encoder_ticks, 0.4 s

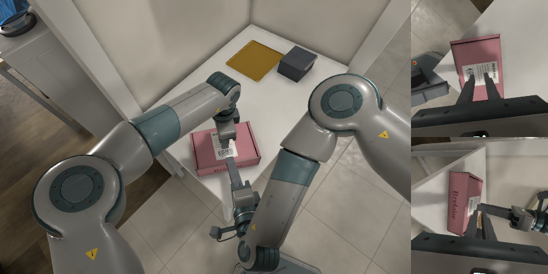R joints 93 -5 -126 121 32 -117 54, 578 12 935, 92 -18 -34, 33 -7 94, 12. L joints 99 9 -111 77 -77 73 -36, 670 -5 909, 1 0 -100, 98 -20 1, 28. Torso joints 692. Base. Camera 370 113 1539, 47 -9 -88, -37 -92 -10
3107,1988,618,3428,2407,720,2663,12,3175,2146,781,2925,1169,2873,1634,28,692,0,0,2048

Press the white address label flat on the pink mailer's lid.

3117,1980,607,3426,2419,729,2678,12,3154,2151,770,2942,1150,2852,1651,28,693,0,0,2048
